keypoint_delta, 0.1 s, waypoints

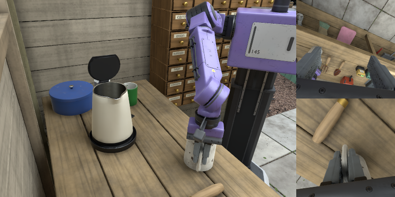R 169 474 505, -2 100 -7, -97 0 26, 16. L 607 140 647, -19 97 -16, 63 0 -77, 94. Camera 1360, 1 48 88, 100 -3 0

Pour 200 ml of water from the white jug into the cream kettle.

R515498500491500510521501493 L499500500501501501501500501
